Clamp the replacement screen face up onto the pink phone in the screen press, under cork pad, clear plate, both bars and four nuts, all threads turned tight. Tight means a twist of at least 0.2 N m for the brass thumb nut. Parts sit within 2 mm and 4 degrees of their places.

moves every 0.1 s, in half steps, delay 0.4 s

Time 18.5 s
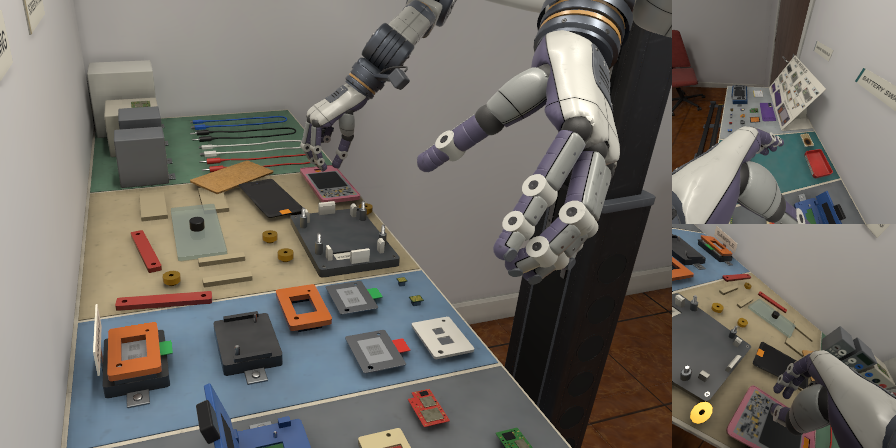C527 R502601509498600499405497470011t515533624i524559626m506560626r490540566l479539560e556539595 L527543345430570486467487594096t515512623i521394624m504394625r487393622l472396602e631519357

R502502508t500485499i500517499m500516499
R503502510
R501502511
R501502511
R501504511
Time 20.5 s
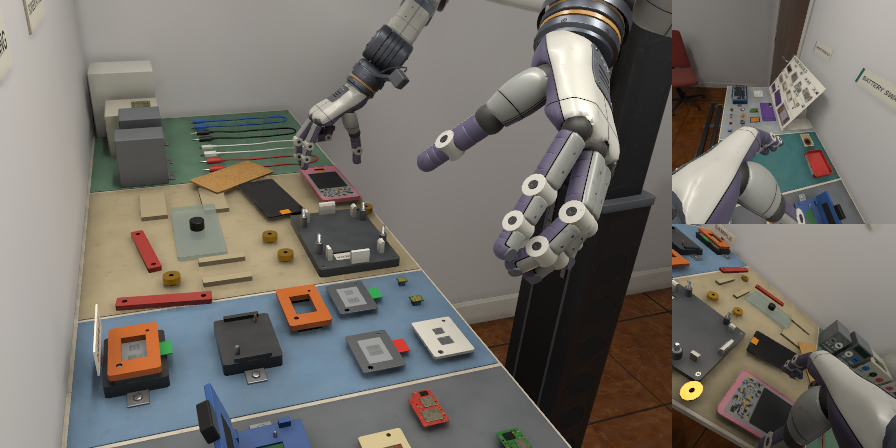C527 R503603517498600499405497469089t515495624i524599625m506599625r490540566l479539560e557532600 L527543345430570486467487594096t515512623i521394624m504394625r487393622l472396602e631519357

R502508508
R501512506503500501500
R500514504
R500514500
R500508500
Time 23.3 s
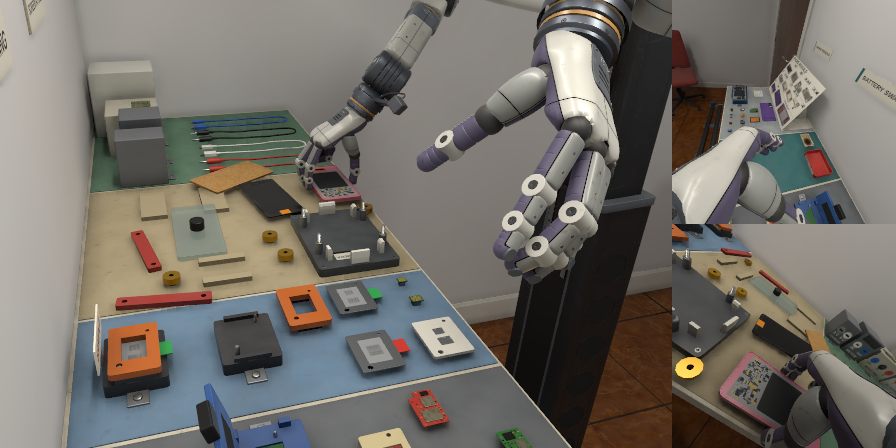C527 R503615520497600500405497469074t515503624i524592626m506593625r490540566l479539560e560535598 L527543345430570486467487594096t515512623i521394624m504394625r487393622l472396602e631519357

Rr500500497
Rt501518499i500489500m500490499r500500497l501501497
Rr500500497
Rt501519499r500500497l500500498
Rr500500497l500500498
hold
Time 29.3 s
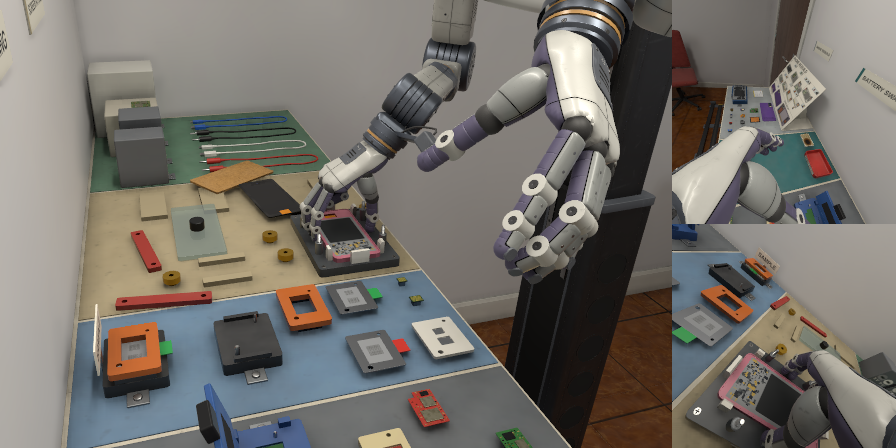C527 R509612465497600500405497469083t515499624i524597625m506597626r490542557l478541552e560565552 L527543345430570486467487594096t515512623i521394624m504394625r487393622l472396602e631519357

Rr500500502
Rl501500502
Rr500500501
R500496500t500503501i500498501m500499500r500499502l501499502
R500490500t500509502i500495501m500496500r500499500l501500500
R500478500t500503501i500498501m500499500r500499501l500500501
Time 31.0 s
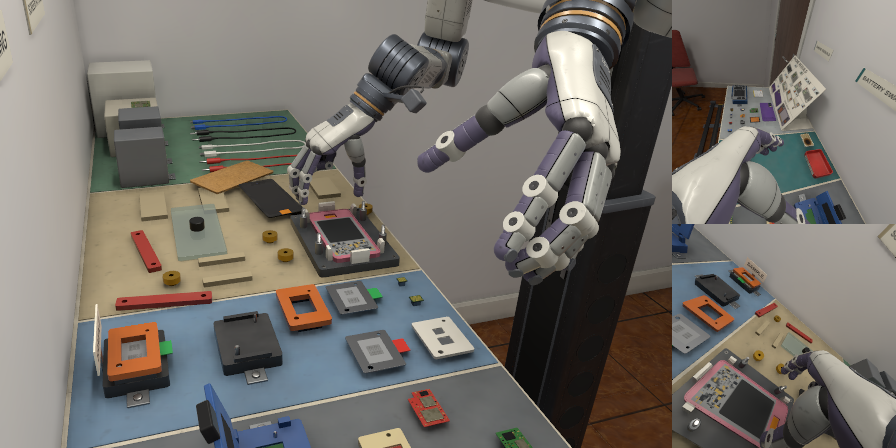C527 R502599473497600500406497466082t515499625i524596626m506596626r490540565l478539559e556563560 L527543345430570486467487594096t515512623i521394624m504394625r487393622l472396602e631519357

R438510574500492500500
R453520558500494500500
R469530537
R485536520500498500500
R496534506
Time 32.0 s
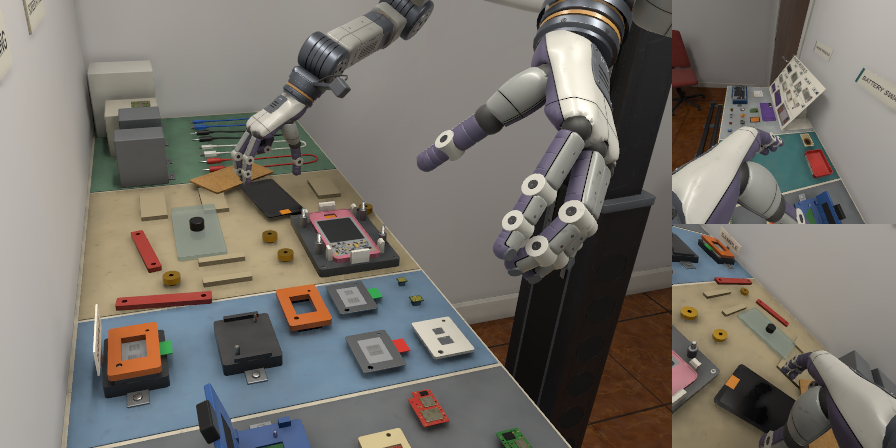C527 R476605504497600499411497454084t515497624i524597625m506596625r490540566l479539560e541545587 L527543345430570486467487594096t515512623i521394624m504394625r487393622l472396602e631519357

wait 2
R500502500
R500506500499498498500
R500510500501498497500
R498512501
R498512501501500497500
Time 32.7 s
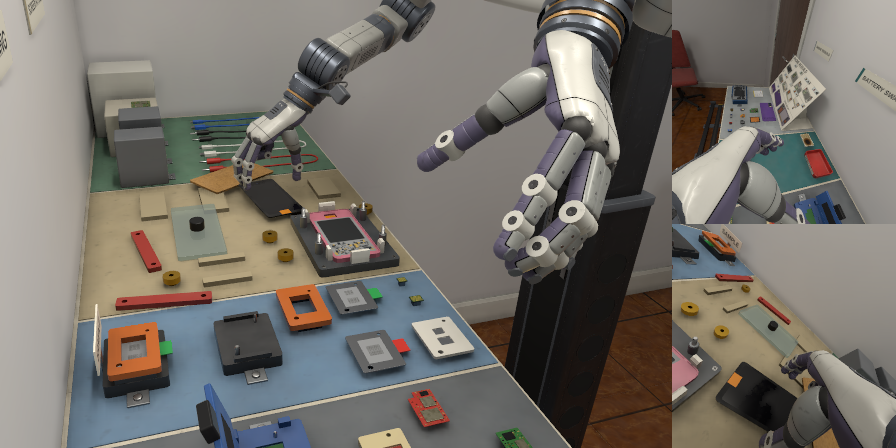C527 R476607504497600499411497454084t515497624i524597625m506596625r490540566l479539560e541545586 L527543345430570486467487594096t515512623i521394624m504394625r487393622l472396602e631519357

R498512501
R500510500
R500512500502500499500
R500512500
R500512500
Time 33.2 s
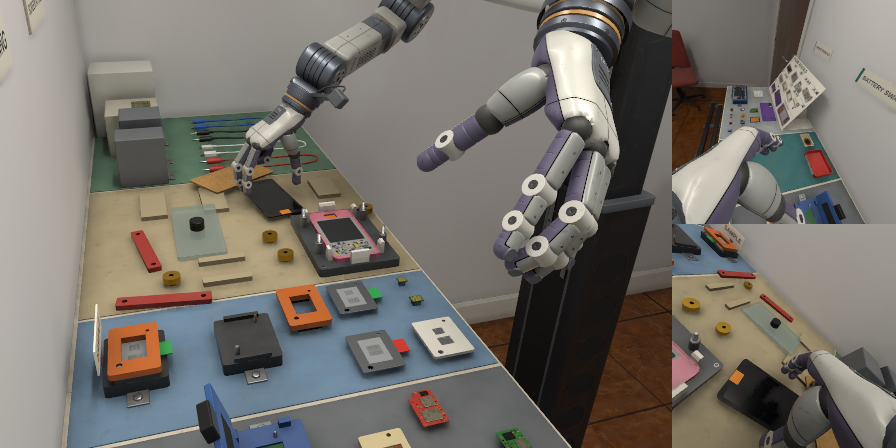C527 R476610504499600500412499453084t515497624i524597625m506596625r490540566l479539560e541546586 L527543345430570486467487594096t515512623i521394624m504394625r487393622l472396602e631519357

R500512500
R500512500
R500512500
R500512500
R500512500
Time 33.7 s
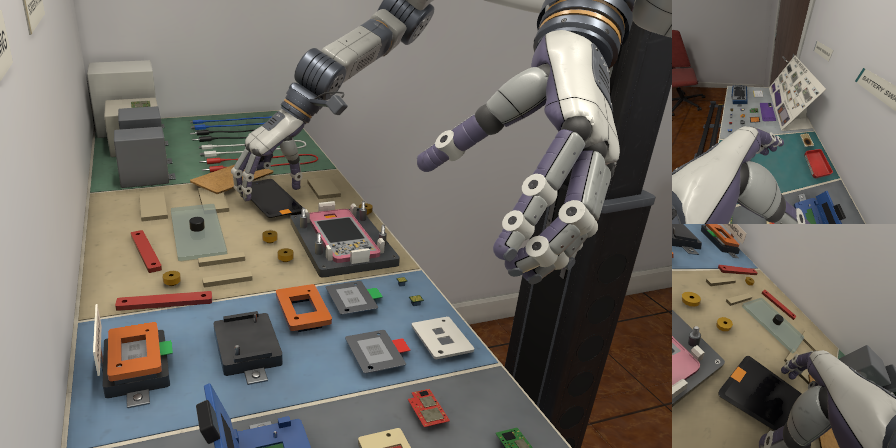C527 R476613504500600501412500453084t515497624i524597625m506596625r490540566l479539560e541547585 L527543345430570486467487594096t515512623i521394624m504394625r487393622l472396602e631519357

R500510500
R500510500
R500500500
hold
hold
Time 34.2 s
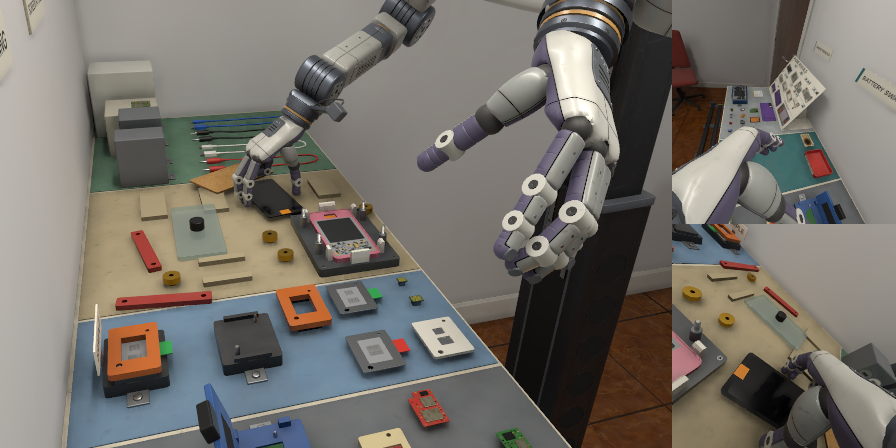C527 R476615504500600501412500453084t515497624i524597625m506596625r490540566l479539560e541548584 L527543345430570486467487594096t515512623i521394624m504394625r487393622l472396602e631519357

hold
hold
hold
R500498500497500504500t500505500i500495500m500495500
R501498502495500504500
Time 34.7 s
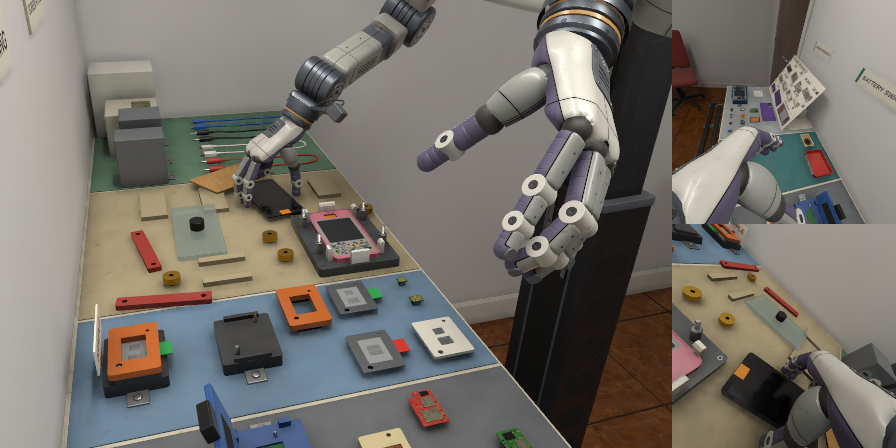C527 R476616504499600500412500453084t515497624i524597625m506596625r490540566l479539560e541548584 L527543345430570486467487594096t515512623i521394624m504394625r487393622l472396602e631519357

Rt500505500i500495500m500495500
Rt500505500i500495500m500495500
Rt500505500i500495500m500495500
Rt500505500i500495500m500495500
Rt500501500i500499500m500499500
Rt500505500i500498500m500498499r500500499l500500499
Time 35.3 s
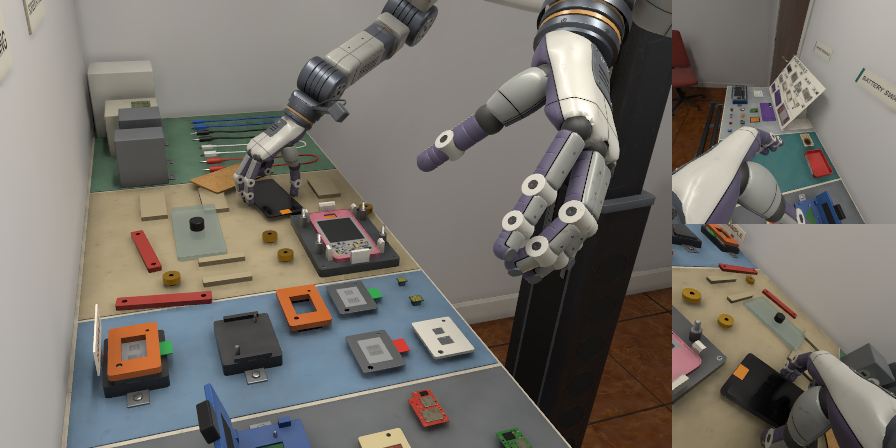C527 R476615504498600498412497453074t515503624i524591625m506591625r490540566l479539560e543547584 L527543345430570486467487594096t515512623i521394624m504394625r487393622l472396602e631519357

Rt500510500i500496500m500496499r500500497l500500497
Rt500511500
Rt500512500i500494500m500494500r500500497l501500497
Rr500500497l501501498
Rt501511500l501501498
Rr500500497l500500498
hold
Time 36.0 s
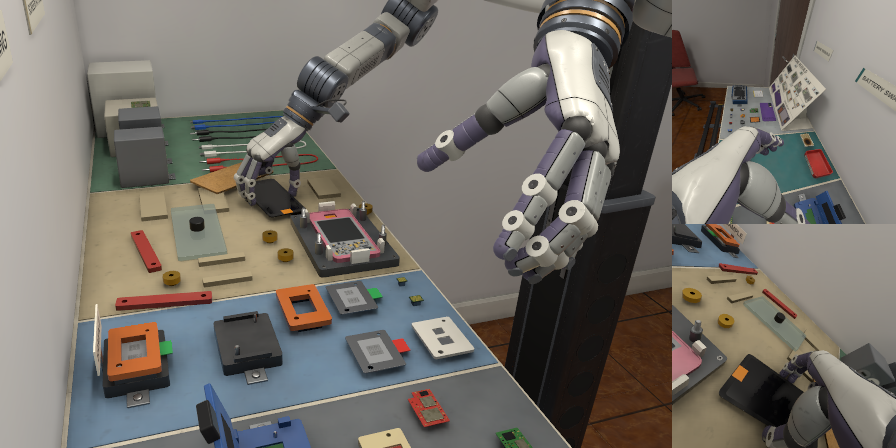C527 R476615504498600498412497453067t515506624i524588625m506588625r490540563l479539557e543547584 L527543345430570486467487594096t515512623i521394624m504394625r487393622l472396602e631519357

Rr500501497l500500498
R501500497
R505496496
R505490493r500501498l500501498
R505478493
R504466494
R505456496500498500500i499494500r499501499l500501499
R505450496500492500500
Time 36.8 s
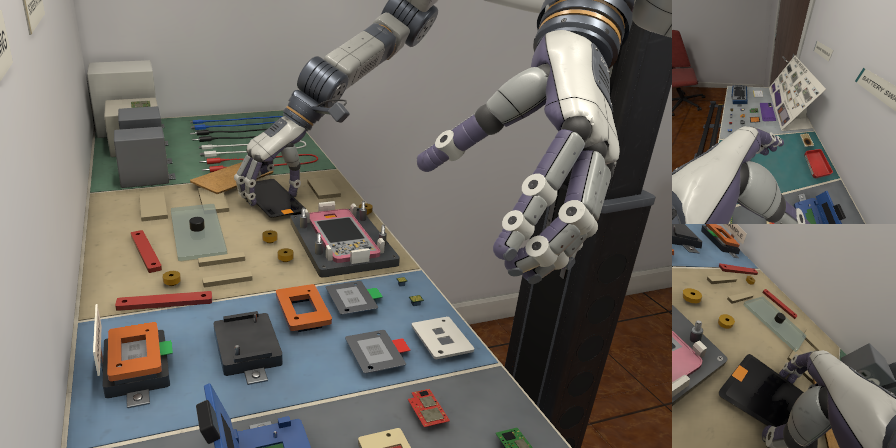C527 R477615504498600499412497453067t515506624i524587625m506587625r490541558l479540553e543548584 L527543345430570486467487594096t515512623i521394624m504394625r487393622l472396602e631519357

R507454492500480500500
R511464486500466500500
R519478475500448500500
R525488468500432500500
R529496464500420500500
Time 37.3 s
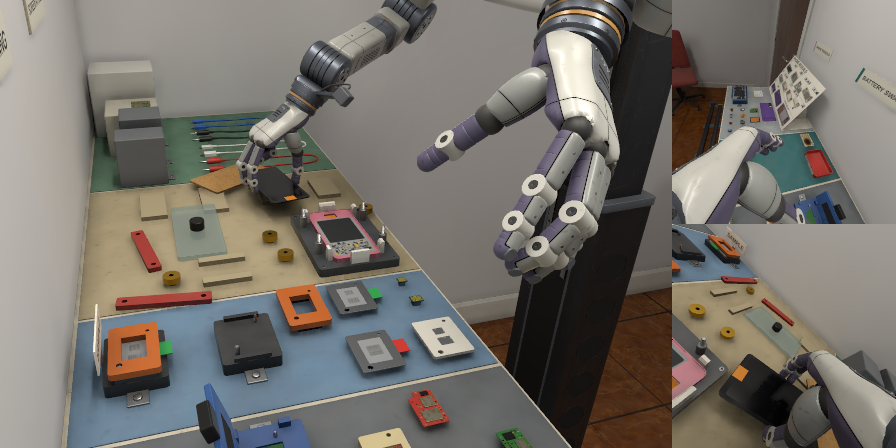C527 R478607502498600498412497452067t515506624i524587625m506587625r490542556l478542551e542546586 L527543345430570486467487594096t515512623i521394624m504394625r487393622l472396602e631519357

R528500466499418498500
R528500466497418499500
R528500466497418499500
R529500464499416498500
R531500463499416498500
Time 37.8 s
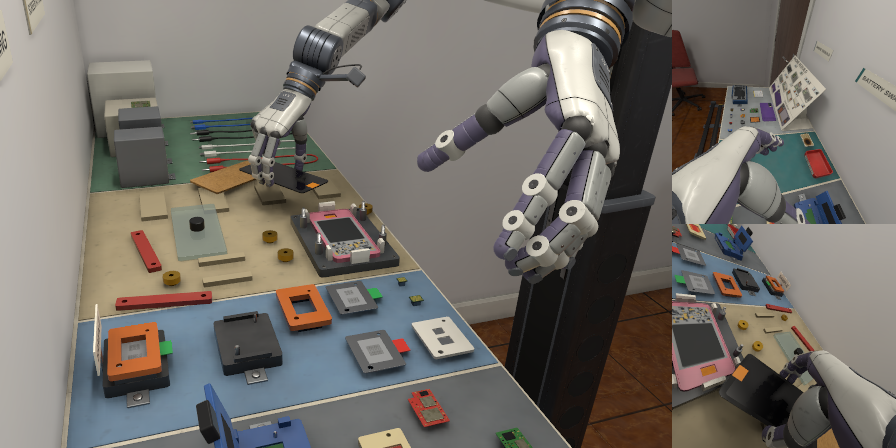C527 R483602496498600498443497418067t515506624i524587625m506587625r490542556l478542550e528535592 L527543345430570486467487594096t515512623i521394624m504394625r487393622l472396602e631519357

R532498460499414498500
R530500461499416498500
R530500461500416500500
R531500463500416500500
R531498463500416500500
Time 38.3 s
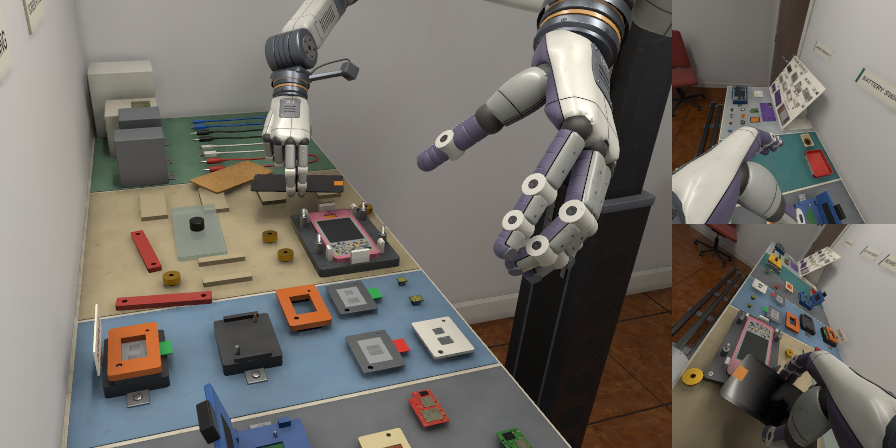C527 R490602488500600497508497400067t515506624i524587625m506587625r490542556l478542550e510528586 L527543345430570486467487594096t515512623i521394624m504394625r487393622l472396602e631519357

R531498463499416498500
R531500463500418500500
R531500463500416500500
R531500463500418500500
R528500462502418499500
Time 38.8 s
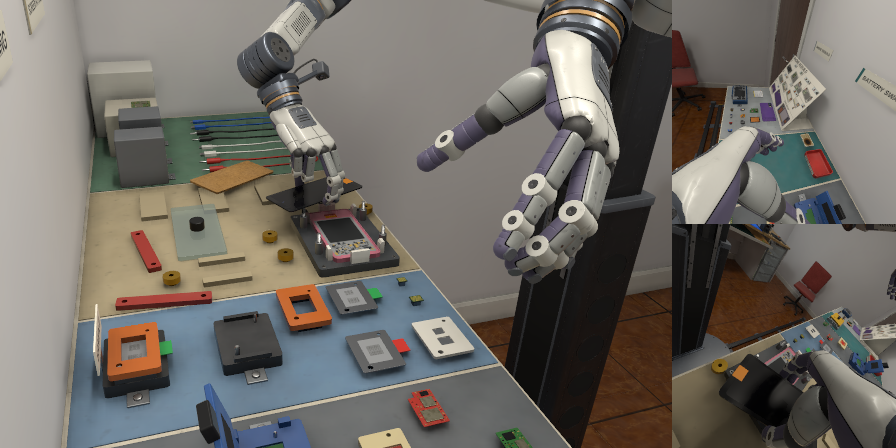C527 R498602479502600498570497429067t515506624i524587625m506587625r490542556l478542550e500533570 L527543345430570486467487594096t515512623i521394624m504394625r487393622l472396602e631519357

R527504465502424499500
R524508471500434500500
R520516477500450500500
R513522485500466500500
R505522493501482502500
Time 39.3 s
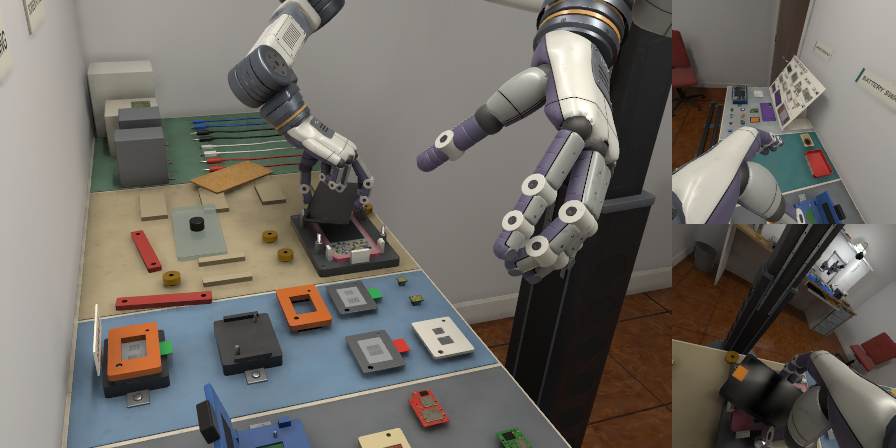C527 R505602471504600500600496491067t515506624i524587625m506587625r490542556l478542550e492536546 L527543345430570486467487594096t515512623i521394624m504394625r487393622l472396602e631519357

R502518499
R500512500
hold
hold
R502500499
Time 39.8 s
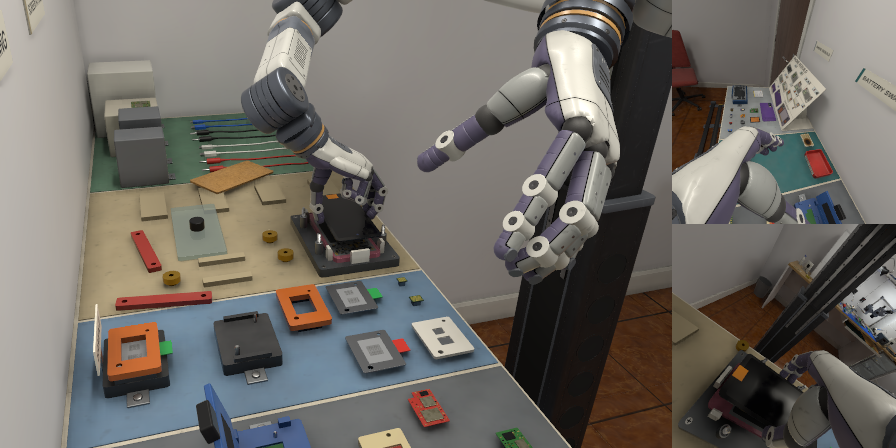C527 R509605466503600502595496530067t515506624i524587625m506587625r490542556l478542550e491537530 L527543345430570486467487594096t515512623i521394624m504394625r487393622l472396602e631519357

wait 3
R500502500
R500504500
R503506501499500498500
R503508501
R503510501
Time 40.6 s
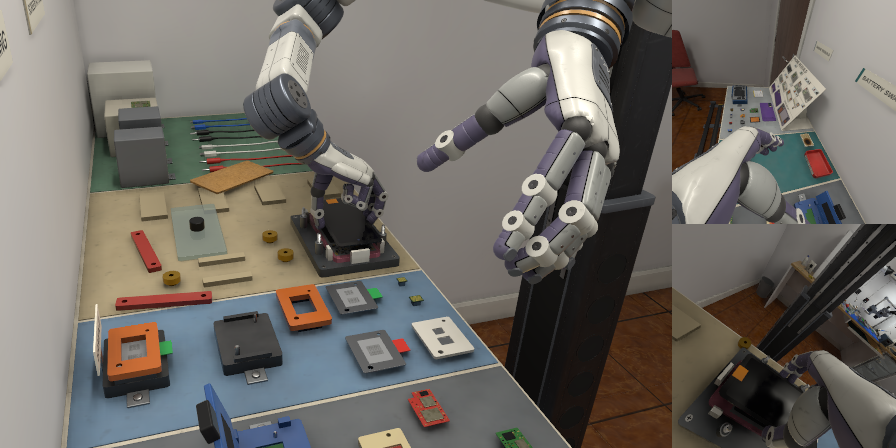C527 R509607465503600502595497530067t515506624i524587625m506587625r490542556l478542550e492538530 L527543345430570486467487594096t515512623i521394624m504394625r487393622l472396602e631519357

R500510500
R500512500
R500512500
R500512500
R500510500
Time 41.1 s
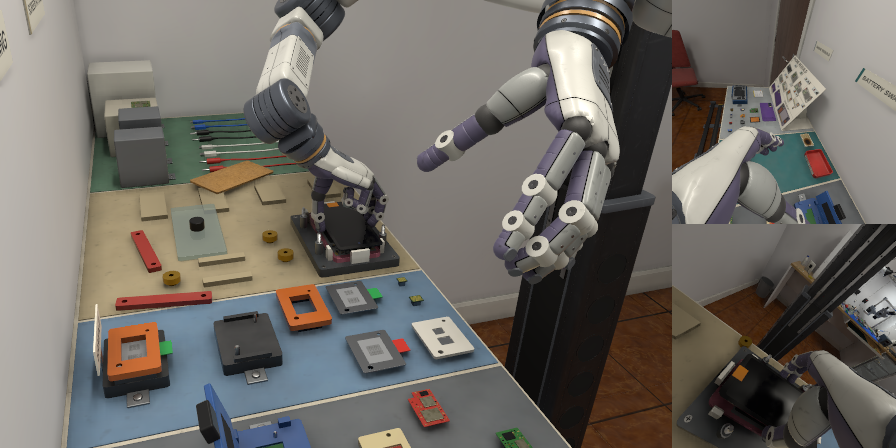C527 R510609466504600501595496530067t515506624i524587625m506587625r490542556l478542550e492538530 L527543345430570486467487594096t515512623i521394624m504394625r487393622l472396602e631519357

R500500500
R501498502t498512500i500495500r500501500
hold
hold
hold
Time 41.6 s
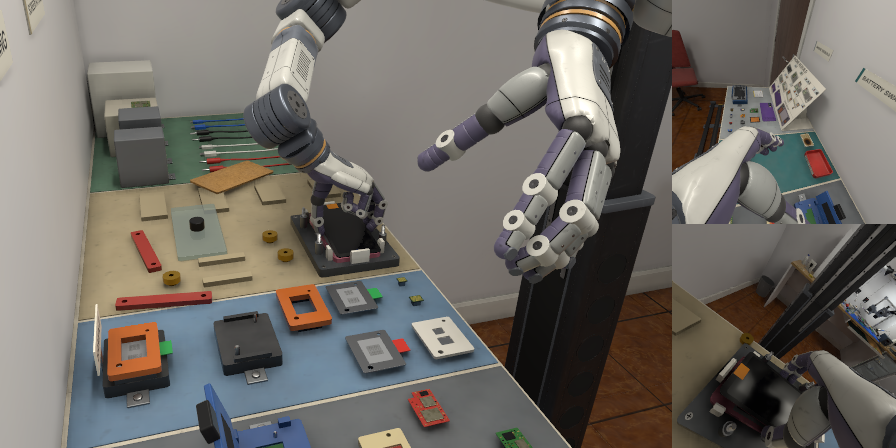C527 R510611465503600501595497530067t516505624i523587625m506587625r490542556l478542550e493539529 L527543345430570486467487594096t515512623i521394624m504394625r487393622l472396602e631519357

hold
Rt500506500i500498500m500498500
Rt500501500i500501500m500501500
Rt500498500i500502500m500502500
Rt500496500i500504500m500504500
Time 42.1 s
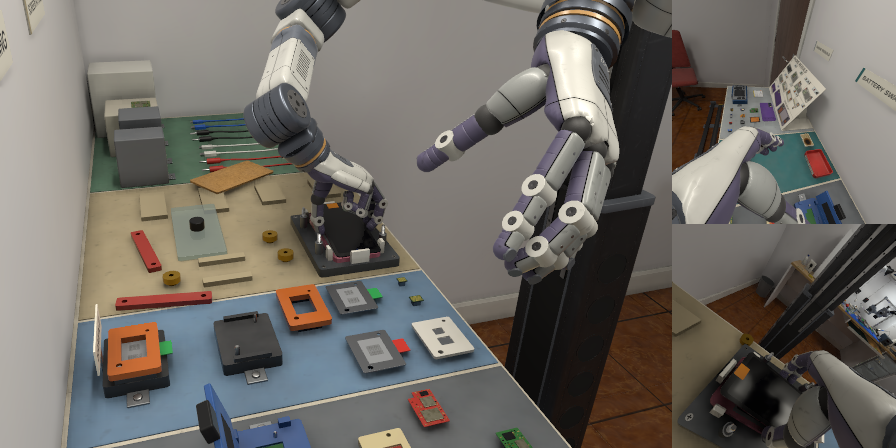C527 R510610466503600501595496530067t515505624i524587625m506587625r490543556l478542550e493539530 L527543345430570486467487594096t515512623i521394624m504394625r487393622l472396602e631519357

Rt500492500i500509500m500509500r500499502l500499501
Rt500492500r500500504l501498505
Ri500504500m500505500r500499504l500499504
Rt499500500r500497504l501498504
Rt500502500r500498504l501499504
Rr500499504l501499504
Rt500501500r500500504
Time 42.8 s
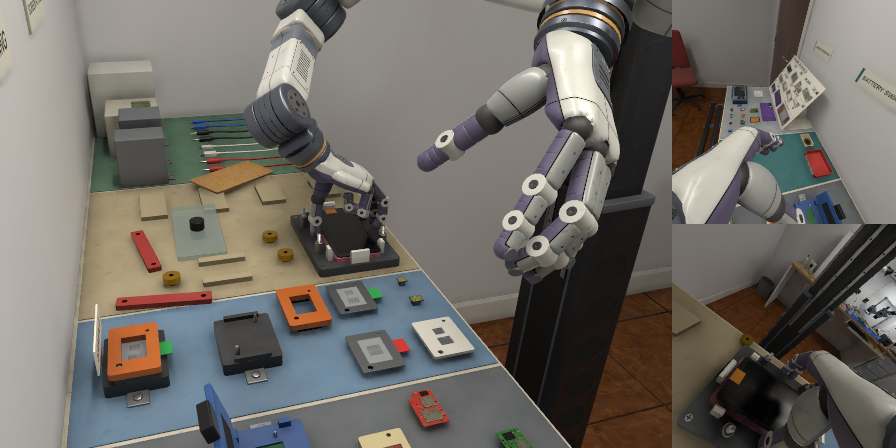C527 R510610466504600501595496530086t515496624i524597625m506596626r490543559l478540553e493539529 L527543345430570486467487594096t515512623i521394624m504394625r487393622l472396602e631519357

Rr500500502
Rr500500502l500500501
Rt500506500i500493500m500495500r500500501
R500496500t500512500i500487500m500489500
R500494500t500512500i500488500m500489500
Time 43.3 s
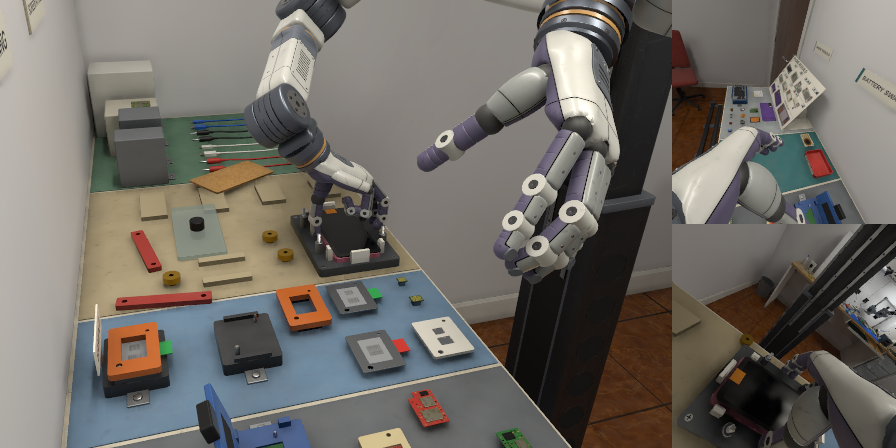C527 R510610466504600501595496530085t515497624i524597625m506597626r490540565l479539559e493539529 L527543345430570486467487594096t515512623i521394624m504394625r487393622l472396602e631519357

R500492504t500512500i500488500m500488500
R497492508501500502500t500497500i500494500m500488500
R495494513499500503500i500495500m500495500
R493498517499500503500i500496500m500495500
R493500519499500503500t500507500i500499500m500500499r500500499
R493500519499500503500t500505500i500498500m500497500r501500500
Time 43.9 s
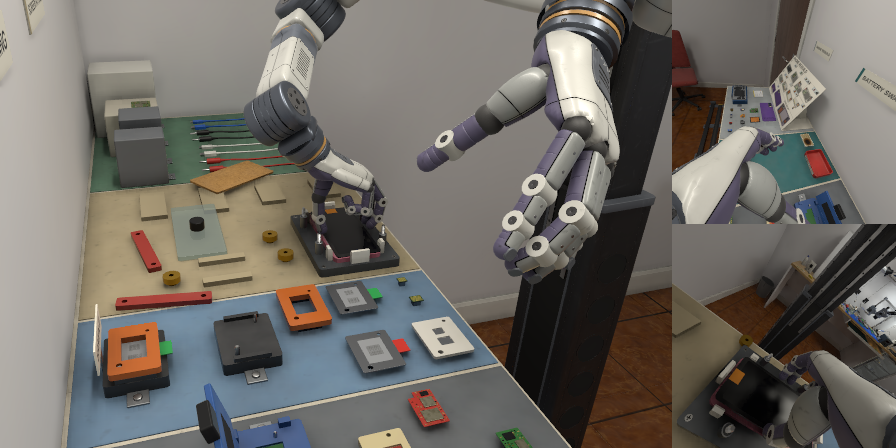C527 R510609466503600501595496531059t515510624i524582625m506584626r490540566l478539559e493539530 L527543345430570486467487594096t515512623i521394624m504394625r487393622l472396602e631519357

R497502512499500503500t500512500r500500501
R497502508t500502500i500497500m500497500r499500500
Rt500507500i500495500m500496499r500500498l500501498
R498500501t500501500i500499500m500500499r500500499l501500500
Rt500506500i500499500m500499500
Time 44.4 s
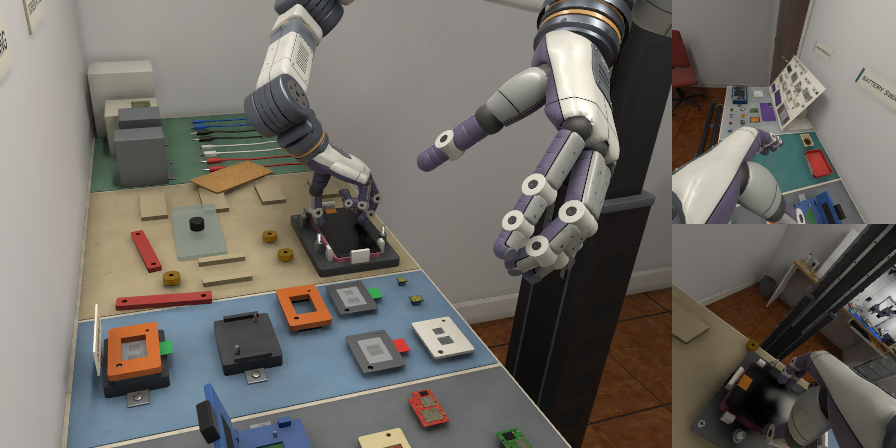C527 R508608469501600501595499531052t515510625i524577625m506577625r490540566l478539559e492538534 L527543345430570486467487594096t515512623i521394624m504394625r487393622l472396602e631519357

Rt500503500i500502500m500502501r500500501l500500501
hold
hold
R500502500i500501500m500501500
R500504500
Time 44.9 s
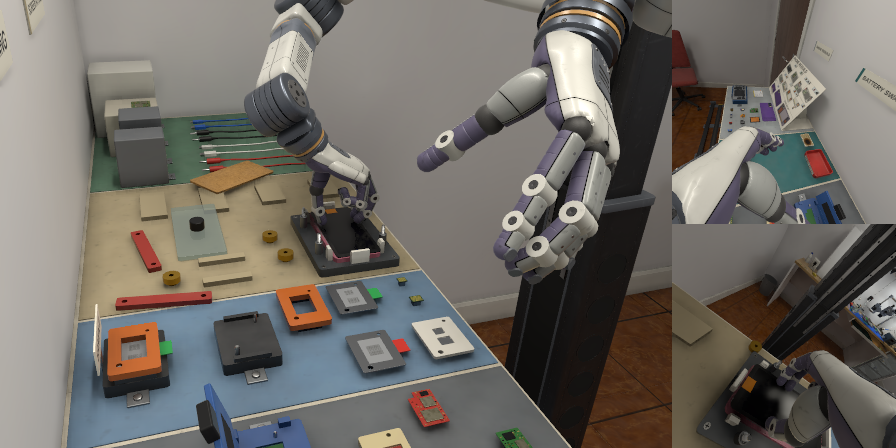C527 R508609471500600501595499530042t515516625i524573625m506574625r490540565l479539559e492538535 L527543345430570486467487594096t515512623i521394624m504394625r487393622l472396602e631519357

R502506499
hold
R500504500
R501504502t499500500
R504504500
R505504502
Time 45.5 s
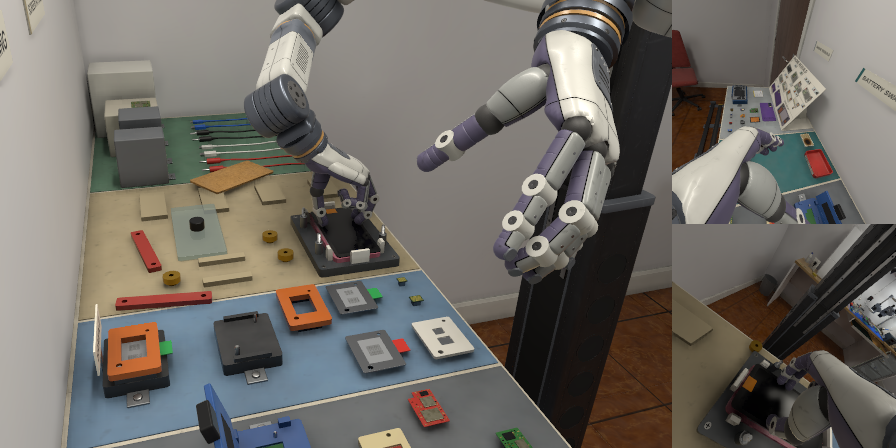C527 R508609471501600501595499531041t515519625i524575625m506575625r490540566l478539559e492538535 L527543345430570486467487594096t515512623i521394624m504394625r487393622l472396602e631519357

hold
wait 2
R499504503t500500499i500502500
Rm501501500
hold
R498502501
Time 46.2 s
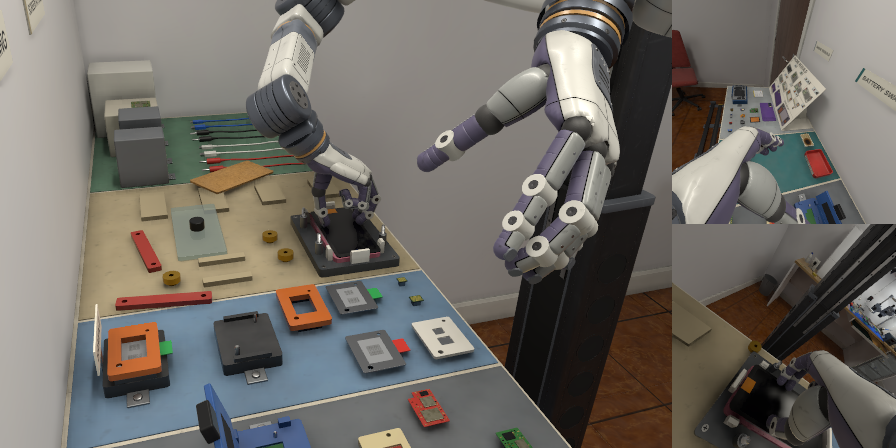C527 R508609471501600501595499531041t515518624i523574625m506575625r490540566l478539559e492538535 L527543345430570486467487594096t515512623i521394624m504394625r487393622l472396602e631519357

R497502499m500501500
R497504499i501501501
R499504498t501500501i501501501
R501504497t500502500i500499500m499499500
Rt500507499i499497499m499496499r500500498l501500498
R502504499t500506499r500500497
R503502501t500503500m500498500l501500497
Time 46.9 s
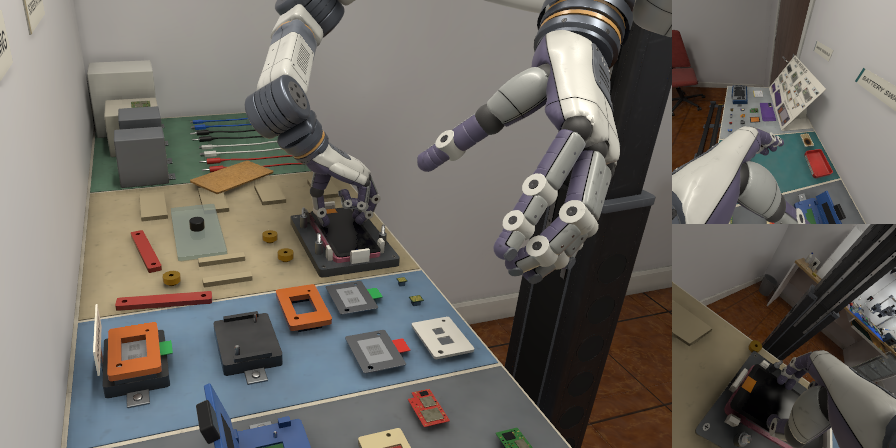C527 R508609471501600501595499531042t515519624i524576625m507576625r490540566l478539559e492538535 L527543345430570486467487594096t515512623i521394624m504394625r487393622l472396602e631519357

R502502504t500499501m500501501r500500497
Rt500498501i500500501r500501498l500501498
R499504503t500498500l500501499
R498504501t500497500i501502500l500500501
Rm500501500r500500501
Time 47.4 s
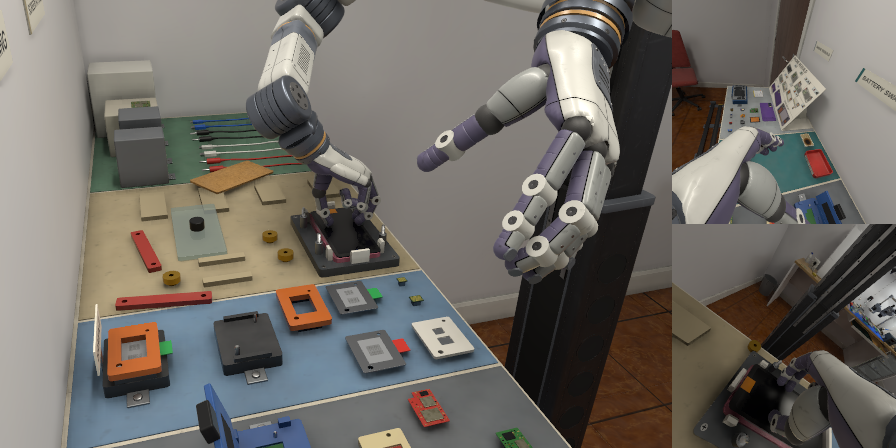C527 R508610470501600501595499531034t515524623i523573625m506572625r490540563l479539557e492538535 L527543345430570486467487594096t515512623i521394624m504394625r487393622l472396602e631519357

Rr500500502
Rl500500501
Ri500501501r500500502l500500501
Rt500498501
Rl500500501
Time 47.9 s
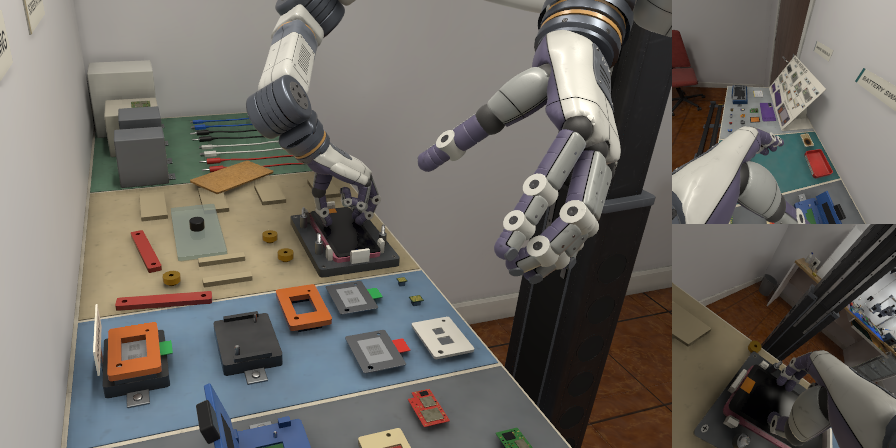C527 R508610471501600501595499530037t515521624i524573625m506574625r490541562l479540557e492538535 L527543345430570486467487594096t515512623i521394624m504394625r487393622l472396602e631519357

hold
R502504499
R504504498t500499500
hold
R504504498
hold
R501502497
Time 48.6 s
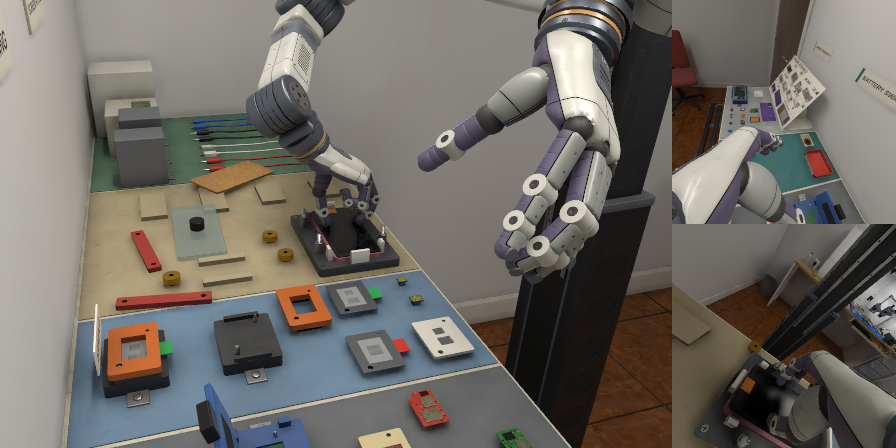C527 R508609471501600501595499530038t515520625i524573625m506574625r490541564l478540558e492538535 L527543345430570486467487594096t515512623i521394624m504394625r487393622l472396602e631519357

hold
R497504499
R496504500
R496502502
R497502504
hold
R500504504
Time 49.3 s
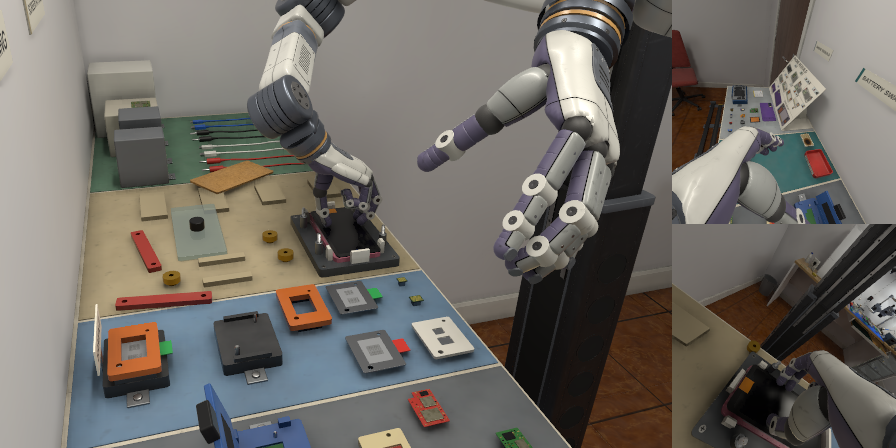C527 R509609470501600501595499531039t515520624i524574625m506574625r490541564l478540558e492538535 L527543345430570486467487594096t515512623i521394624m504394625r487393622l472396602e631519357

R502504504
R504504503
R504504500
R504504498
hold
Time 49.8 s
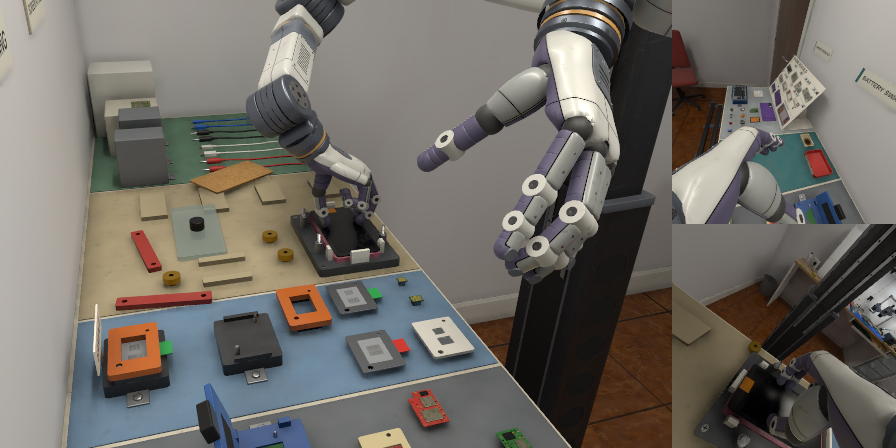C527 R508609471501600501595499530039t515520624i524574625m506574625r490541564l478540558e492538535 L527543345430570486467487594096t515512623i521394624m504394625r487393622l472396602e631519357

R499502498
hold
hold
hold
hold
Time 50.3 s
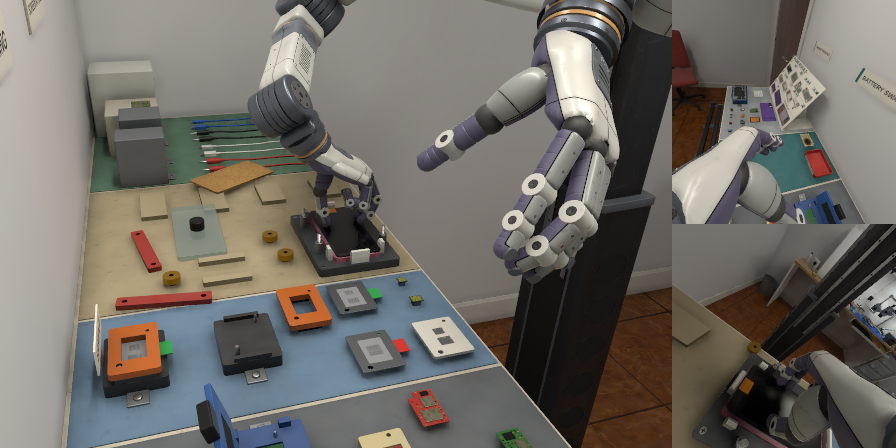C527 R509609471501600501595499530039t515519624i524573625m506574625r490541564l478540558e492538535 L527543345430570486467487594096t515512623i521394624m504394625r487393622l472396602e631519357

hold
R501504497
R503504496
R505504497
R505502497
hold
R503504501
R502504504
R500504504
R497504504
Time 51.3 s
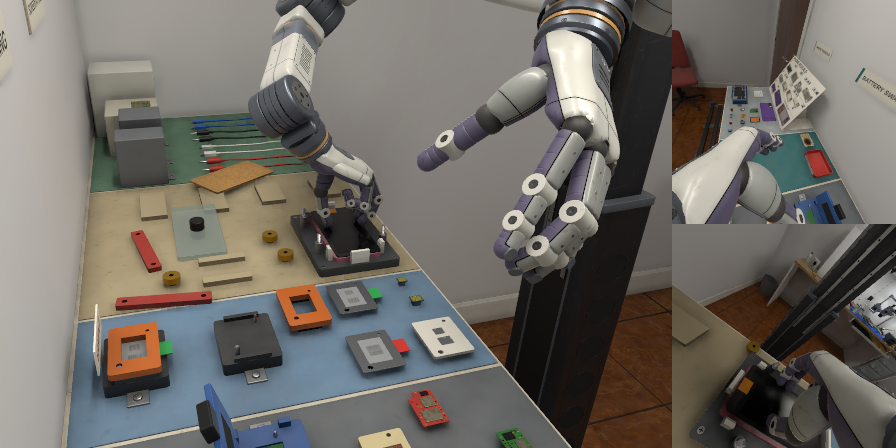C527 R509609470500600501595499530039t515519624i524573625m506574625r490541564l478540558e493538535 L527543345430570486467487594096t515512623i521394624m504394625r487393622l472396602e631519357

R495502503
hold
R496504500
R496504497
R497504495
